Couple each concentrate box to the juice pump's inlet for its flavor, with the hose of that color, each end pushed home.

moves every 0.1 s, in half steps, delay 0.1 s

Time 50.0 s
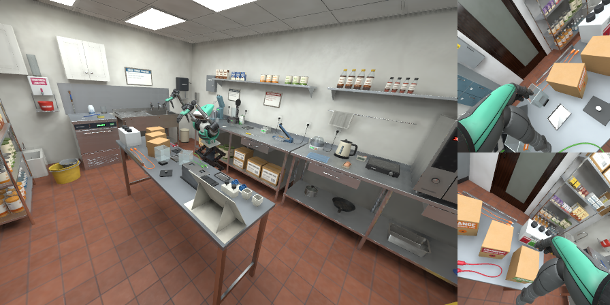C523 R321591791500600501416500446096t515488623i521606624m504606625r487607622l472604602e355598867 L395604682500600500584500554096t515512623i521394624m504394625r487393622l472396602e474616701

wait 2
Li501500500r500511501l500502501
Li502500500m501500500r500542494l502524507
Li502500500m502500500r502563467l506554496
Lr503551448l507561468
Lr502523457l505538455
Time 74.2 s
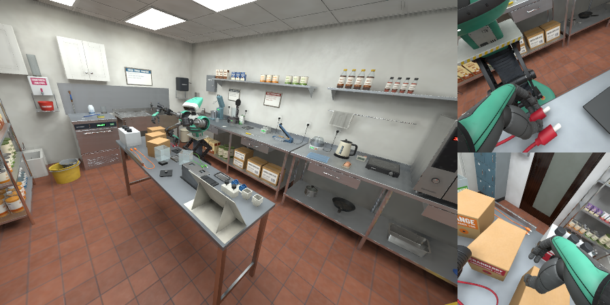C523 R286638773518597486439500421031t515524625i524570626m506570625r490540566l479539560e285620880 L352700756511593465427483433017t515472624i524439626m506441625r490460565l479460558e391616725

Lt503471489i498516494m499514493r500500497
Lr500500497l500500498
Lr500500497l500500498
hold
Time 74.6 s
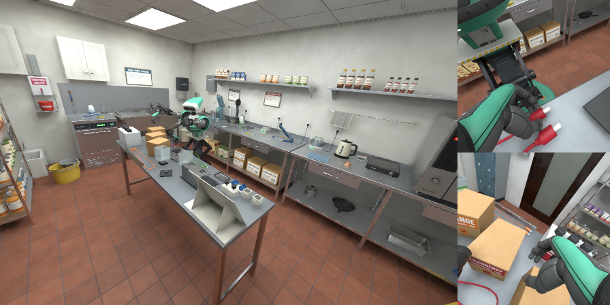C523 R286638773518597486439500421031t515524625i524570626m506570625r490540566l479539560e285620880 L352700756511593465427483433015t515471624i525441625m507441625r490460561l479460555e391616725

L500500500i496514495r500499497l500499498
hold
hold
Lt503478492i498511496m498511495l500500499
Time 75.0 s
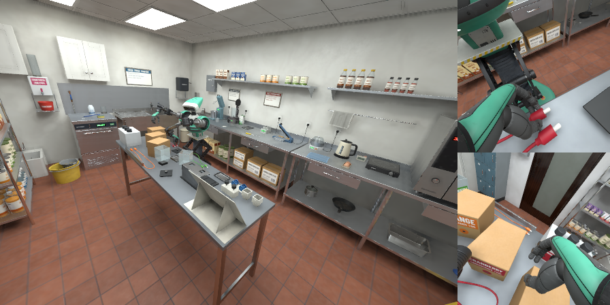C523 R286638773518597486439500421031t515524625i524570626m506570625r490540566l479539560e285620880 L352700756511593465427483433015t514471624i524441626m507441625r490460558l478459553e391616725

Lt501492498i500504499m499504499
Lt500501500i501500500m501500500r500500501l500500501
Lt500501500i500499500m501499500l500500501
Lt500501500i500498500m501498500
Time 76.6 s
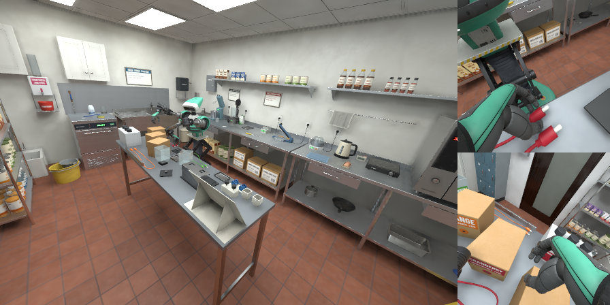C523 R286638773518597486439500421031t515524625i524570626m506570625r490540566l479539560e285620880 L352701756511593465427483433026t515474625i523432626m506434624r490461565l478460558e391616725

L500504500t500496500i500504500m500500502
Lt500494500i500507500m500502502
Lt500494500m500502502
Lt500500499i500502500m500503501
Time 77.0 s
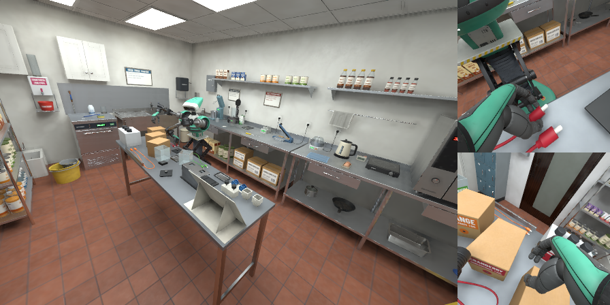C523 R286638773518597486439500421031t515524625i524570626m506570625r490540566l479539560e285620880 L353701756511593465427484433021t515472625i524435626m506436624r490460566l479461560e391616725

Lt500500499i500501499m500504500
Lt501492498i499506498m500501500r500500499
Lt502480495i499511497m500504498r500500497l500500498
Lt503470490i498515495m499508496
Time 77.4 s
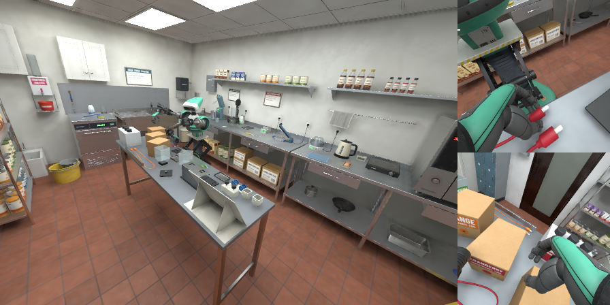C523 R286638773518597486439500421031t515524625i524570626m506570625r490540566l479539560e285620880 L353701756511593465427484433019t515473624i524437626m506440625r490460566l479461560e391616725

Lt503469488i498516494m499511495r500500497l501500497
Li497516494r500500497
Ll501499497
Lr500500497
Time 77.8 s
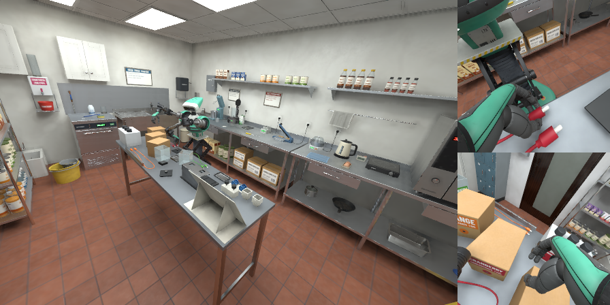C523 R286638773518597486439500421031t515524625i524570626m506570625r490540566l479539560e285620880 L352701756511593465427483433016t514470624i525438626m506439624r491460563l479461557e391616725

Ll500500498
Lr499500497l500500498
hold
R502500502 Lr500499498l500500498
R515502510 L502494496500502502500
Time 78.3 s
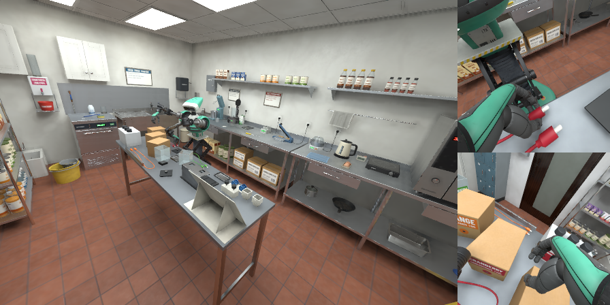C523 R286638773518597486439500421031t515524625i524570626m506570625r490540566l479539560e285620880 L352701756511593465427483433016t514469624i524438626m506439624r490460559l479460553e391616725

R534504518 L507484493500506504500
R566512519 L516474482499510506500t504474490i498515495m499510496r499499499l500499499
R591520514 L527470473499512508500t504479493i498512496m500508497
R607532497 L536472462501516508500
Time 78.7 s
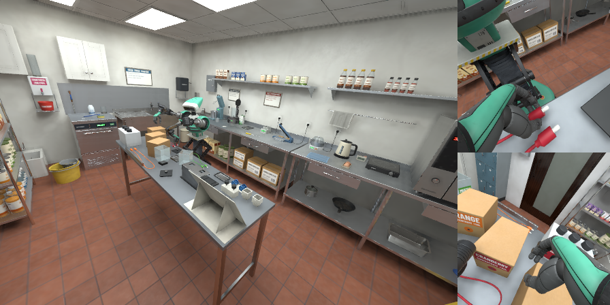C523 R293639776518597486438500421031t515524625i524570626m506570625r490540566l479539560e286620883 L354698754507593465425482436016t514469624i524438626m506439624r490459557l479460552e394614723

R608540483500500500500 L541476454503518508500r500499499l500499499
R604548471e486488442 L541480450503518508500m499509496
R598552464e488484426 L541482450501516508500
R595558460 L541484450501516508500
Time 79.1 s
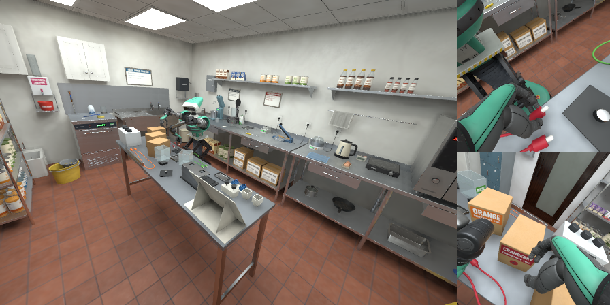C523 R314647774518597486438500421031t515524625i524570626m506570625r490540566l479539560e284619876 L361693746497594466420477445016t515469624i524438626m507438625r490458556l478459551e407609718

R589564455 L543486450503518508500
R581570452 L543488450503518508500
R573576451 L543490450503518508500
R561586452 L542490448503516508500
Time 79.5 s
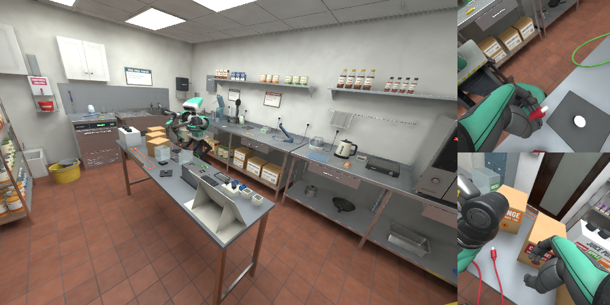C523 R333660765518597486438500421031t515524625i524570626m506570625r490540566l479539560e283619856 L370690736486594469415473455016t515469624i524438626m506438625r490458556l478458551e423608714

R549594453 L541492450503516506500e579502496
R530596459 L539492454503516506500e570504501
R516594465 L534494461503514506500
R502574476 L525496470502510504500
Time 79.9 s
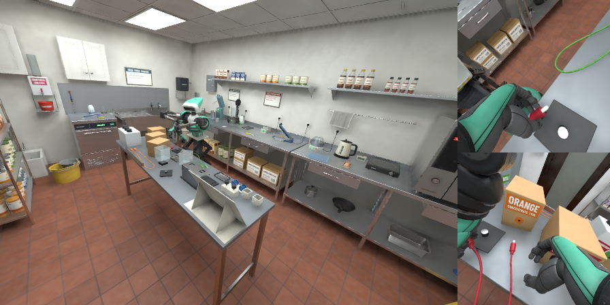C523 R344679756518597486438500421031t515524625i524570626m506570625r490540566l479539560e285626839 L378689726477594473412469465016t515469624i524438626m506438625r490458556l478458551e439609713

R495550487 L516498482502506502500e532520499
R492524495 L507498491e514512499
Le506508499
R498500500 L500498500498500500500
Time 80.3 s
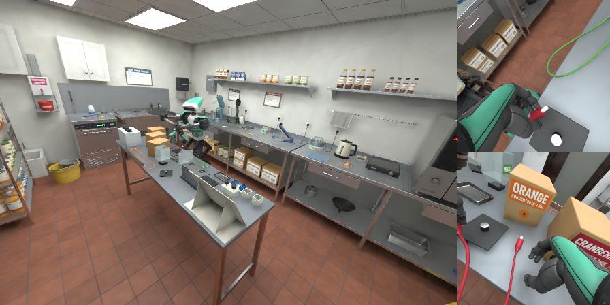C523 R344690752518597486439500421031t515524625i524570626m506570625r490540566l479539560e286632835 L382688721474593476411467469016t515469624i524438626m506438625r490458556l478458551e447612713

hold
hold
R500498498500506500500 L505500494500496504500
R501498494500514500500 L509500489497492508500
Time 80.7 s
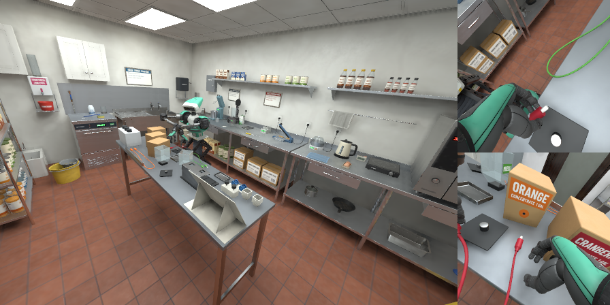C523 R344690752518597486438500421031t515524625i524570626m506570625r490540566l479539560e286632835 L382688721474593475411467469016t515469624i524438626m506438625r490458556l478458551e447612713

R503498488502522500500 L518500480495486514500
R504498482502530500500 L525500472492480519500e567536511
R504500480502536500500 L528502467490476521500
R504500480502538498500 L530502465490474521500
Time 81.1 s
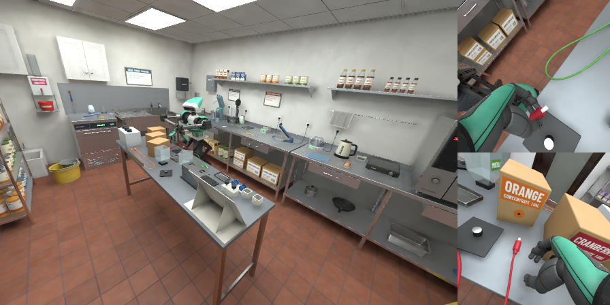C523 R344690750516597484428501431031t515524625i524570626m506570625r490540566l479539560e288632829 L384688717468590470417458463016t515469624i524438626m506438625r490458556l478458551e456616714

R504500482502538498500 L525500468488476521500
R502498480502538498500 L523500472488478519500
R502498480502538498500 L518500480491484513500t501479493m500510495r500499500
R502498480502538498500 L512500485493490509500
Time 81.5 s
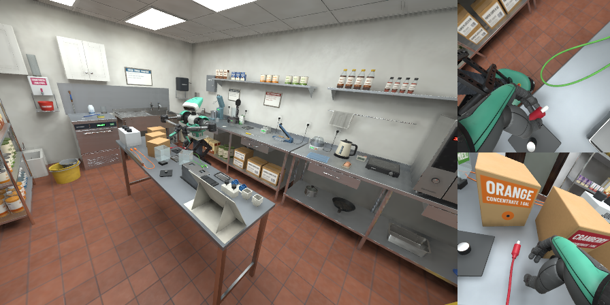C523 R344690746513598482412503453031t515524625i524570626m506570625r490540566l479539560e294634820 L390688710462582457432443454016t515469624i524438626m506438625r490458556l478458551e469623719

R502498480502538498500 L505500492
R502500480502538498500
R502500480502538498500e532494461
R504498480502536498500e534480461 L500498502500498500500
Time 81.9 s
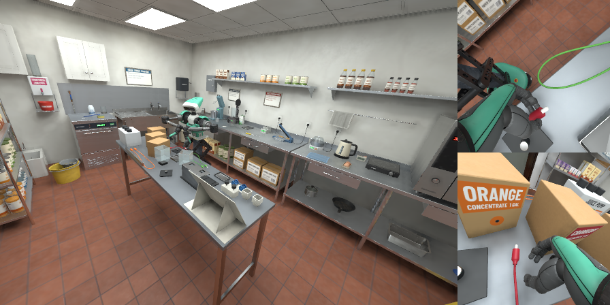C523 R345690742509598480402505479031t515524625i524570626m506570625r490540566l479539560e300636812 L391688708460579452436439453016t514469624i524439626m507438625r490457556l478458551e473625721

R502498480502536498500e532474467
R502496482500532498500e531474471 L500498500t504479493i498510497
R501500488500524498500e524478478
R501498492500516498500e515484488
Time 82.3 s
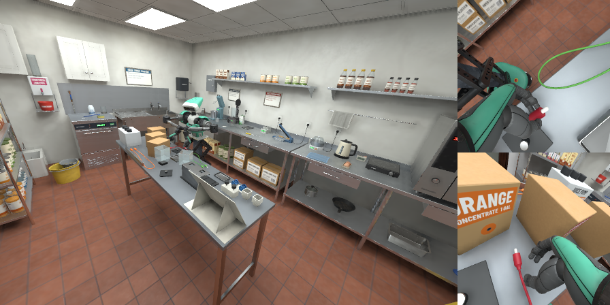C523 R345690737505598480400506504031t515524625i524570626m506570625r490540566l479539560e307631805 L391688708461578452437439452016t514469624i524439626m507438625r490457556l478458551e473626721

Re509492493
hold
R500500500500500500500
hold
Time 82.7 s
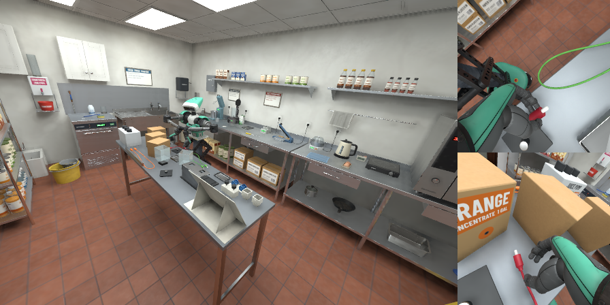C523 R345690736504598480401507511031t515524625i524570626m506570625r490540566l479539560e309629803 L391688708461579452437439452016t515469624i524438626m507438624r490457556l478458551e473626721

hold
R500502498500504500500
R498504496500508500500e507492495
R496506496500510498500e507492495
R495504493498510498500
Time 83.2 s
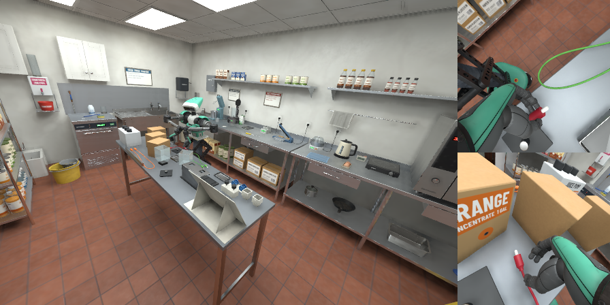C523 R345690736504598480401507514031t515524625i524570626m506570625r490540566l479539560e310629802 L391688708461579452437439452016t515469624i524438626m507438624r490457556l478458551e473626721

R495506493500512498500
R495506493500512498500e507520495
R495508493500512498500
R495508493500512498500
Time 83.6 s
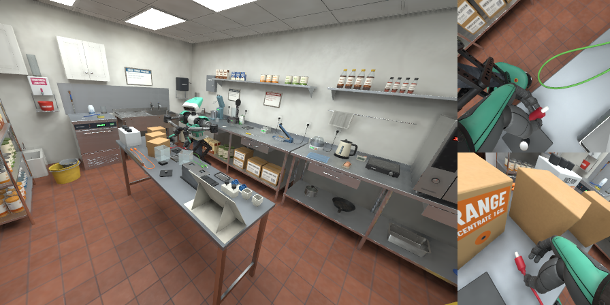C523 R344691734504598479403508522031t515524625i524570626m506570625r490540566l479539560e311630801 L391688708461579452437439452016t515469624i524438626m507438624r490457556l478458551e473626721

R495506493500512498500
R495506493500512498500
R495506493500512500500
R495506493500512500500
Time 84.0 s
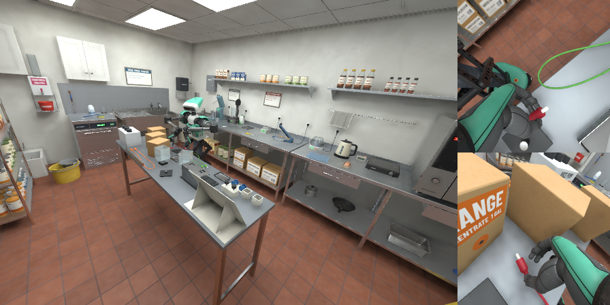C523 R343693733503598479405510530031t515524625i524570626m506570625r490540566l479539560e313632800 L391688708461579452437439452016t515469624i524438626m507438624r490457556l478458551e473626721

R495506493498510498500
R495506493498510498500
R495506493500510498500
R496508496500508498500
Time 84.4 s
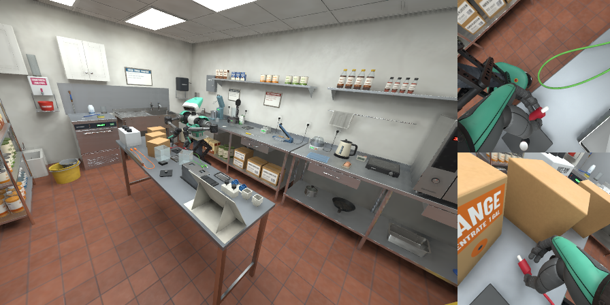C523 R342694731503598478408511537031t515524625i524570626m506570625r490540566l479539560e314634799 L391688708461579452437439452016t515469624i524438626m507438624r490457556l478458551e473626721

R498508496500506500500
R498508498500504500500
R498508498500504500500
R498510498500504500500
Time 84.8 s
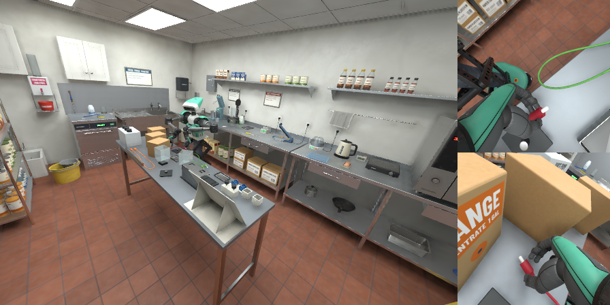C523 R341696730502598479410511542031t515524625i524570626m506570625r490540566l479539560e316635798 L391688708461579452437439452016t515469624i524438626m507438624r490457556l478458551e473626721

R500512500
R500512500
R498510500
R500510500
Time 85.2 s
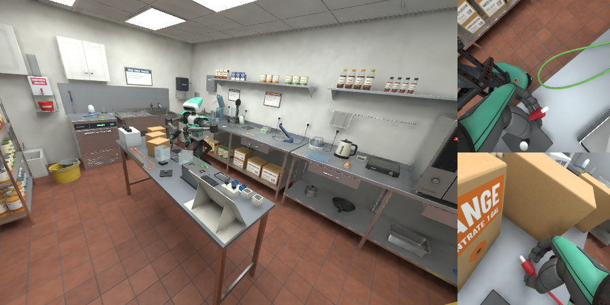C523 R341699730502598479411511543031t515524625i524570626m506570625r490540566l479539560e316636798 L391688708461579452437439452016t515469624i524438626m507438624r490457556l478458551e473626721

R500510500
R500510500
R500510500e500514502
R500512502e500520504
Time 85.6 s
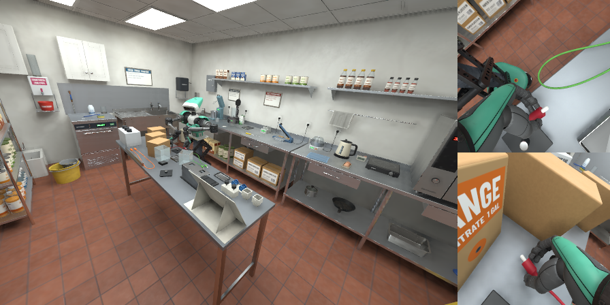C523 R341701730502598479411511543031t515524625i524570626m506570625r490540566l479539560e316637798 L391688708461579452437439452016t515469624i524438626m507438624r490457556l478458551e473626721

R500512502e500522504
R502498500e500494500 Lt504479494m499511495
hold
Rm500502501
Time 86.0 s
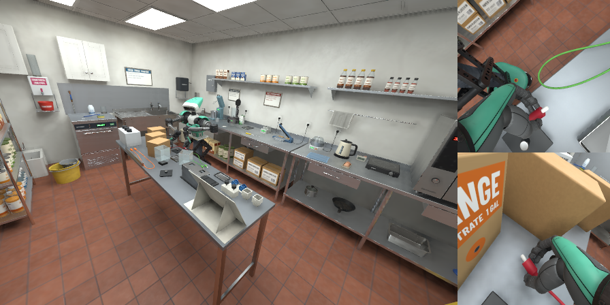C523 R340702730502598479411511543030t515524625i524570626m507568624r490540566l479539560e316639798 L391688708461579452437439452016t515469624i524438626m507438624r490457556l478458551e473626721

R500500500
hold
hold
Rt500505500i500495500m500496500
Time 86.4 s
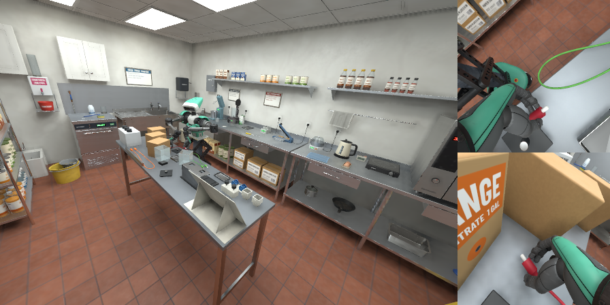C523 R341701730502598479411511543031t515524625i524570626m506570625r490540566l479539560e317638798 L391688708461579452437439452016t515469625i524438626m507438624r490457556l478458551e473626721

Rt500506500i500494500m500495500
Rt500506500i500494500m500495500
Rt500500499i500499500m500495500
Rm500495500
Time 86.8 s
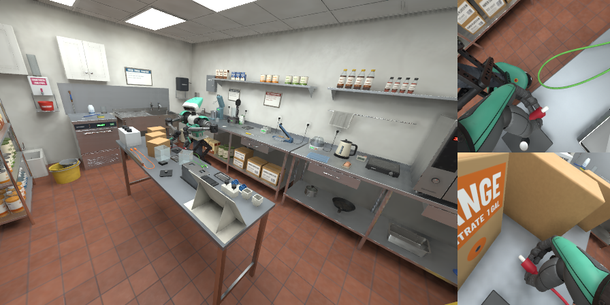C523 R341701730502598479411511543023t515527625i524566626m506565625r490540566l479539560e316638798 L391688708461579452437439452016t515469625i524438626m507438624r490457556l478458551e473626721

Rm500495500
Rm500495500
Rm500495500
Rt501507499i499494499m500497499
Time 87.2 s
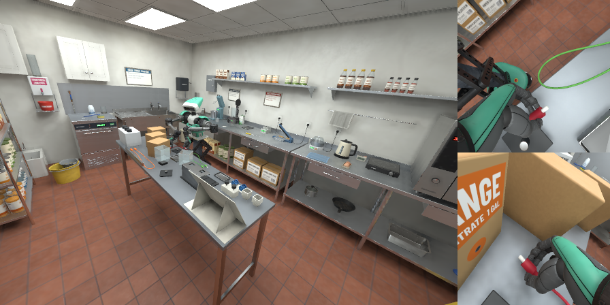C523 R341701730502598479411511543022t515526624i524566626m507560626r490540566l479539560e316638798 L391688708461579452437439452016t515469625i524438626m507438624r490457556l478458551e473626721

Rt502519495i499489497m499493496r500500497l500500497
Rt503528490i498486495m499489493l501500497
Rt503527490m499488493r500500497
Rt503527491i498486496m499487494r500500497l501501498
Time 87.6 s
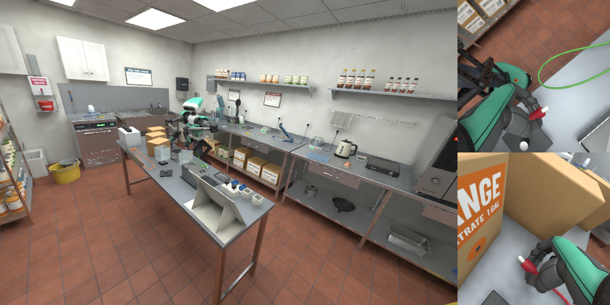C523 R341701730502598479411511543017t515528624i524563625m506558625r490540564l479539557e316638798 L391688708461579452437439452016t515469625i524438626m507438624r490457556l478458551e473626721

Rr500500497l501500498
Rr500500497l500500498 Lt502479493i499510497
Ri498486495r500500497l500500498
hold
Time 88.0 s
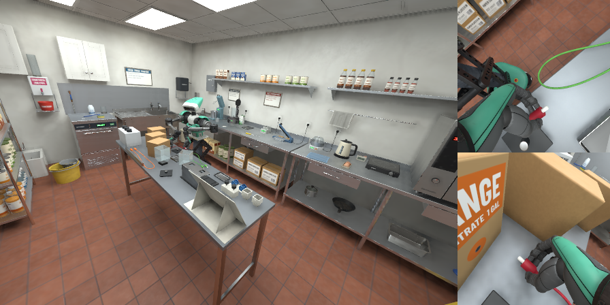C523 R341701730502598479411511543017t515529624i524562626m506559625r490540561l479539555e316638798 L391688708461579452437439452016t515469625i524438626m507438624r490457556l478458551e473626721

Rr500501497l500501498
hold
hold
R501494506498502498500t503527490i498487495r499501499l500501499 L504492502500506498500
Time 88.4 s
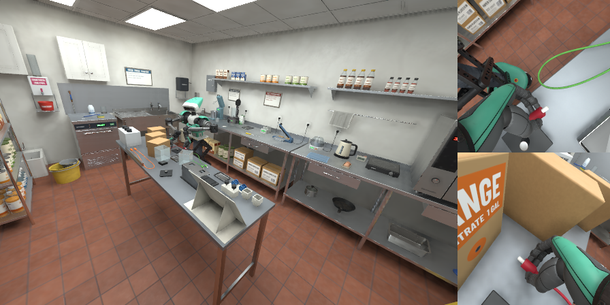C523 R341701730502598479411511543017t514529624i524562626m506559625r490541557l479540552e316638798 L391688708461579452437439452016t515469625i524438626m507438624r490457556l478458551e473626721

R505486511 L510484503503514494500
R506476517498502496500 L514472503505522492500
R508470523499502494500r500502499l500501499 L517464506505528488500
R509460529497502492500 L515460508503534486500t503478492m499512494
